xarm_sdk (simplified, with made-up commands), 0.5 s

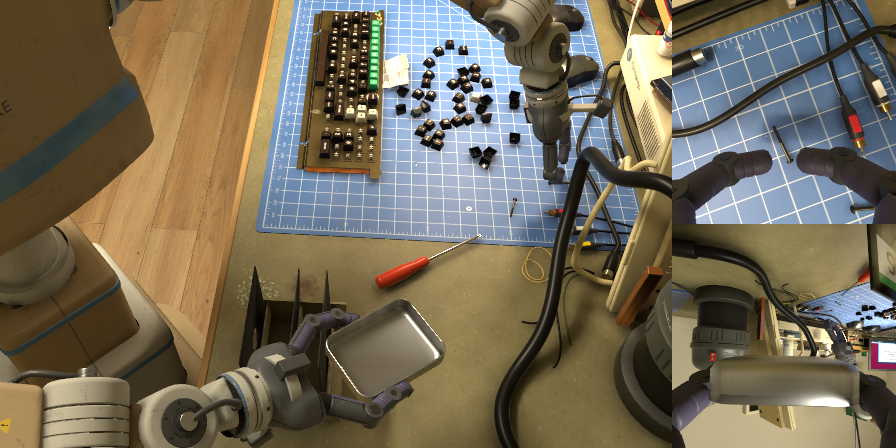R 491 217 189, 14 91 -39, -99 15 0, 78, tips 0 -48 146, 0 47 147. L 398 719 38, 34 17 -93, 46 -89 0, 16, tips 0 17 130, 0 -16 130. Camera 728 -41 868, -46 40 -79, 66 75 0
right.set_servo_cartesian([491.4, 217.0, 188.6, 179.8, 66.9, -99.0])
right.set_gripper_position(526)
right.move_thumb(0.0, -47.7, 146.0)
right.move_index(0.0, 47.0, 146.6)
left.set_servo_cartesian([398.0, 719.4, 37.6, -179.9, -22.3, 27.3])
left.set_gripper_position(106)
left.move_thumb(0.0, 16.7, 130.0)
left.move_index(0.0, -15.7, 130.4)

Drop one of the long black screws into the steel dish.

right.set_servo_cartesian([491.3, 217.1, 188.7, 179.8, 66.9, -99.0])
right.set_gripper_position(427)
right.move_thumb(0.0, -15.6, 140.3)
right.move_index(0.0, 1.8, 134.7)
left.set_servo_cartesian([399.8, 717.7, 37.7, -180.1, -22.5, 27.2])
left.set_gripper_position(104)
left.move_thumb(0.0, 16.8, 130.0)
left.move_index(0.0, -15.5, 130.2)
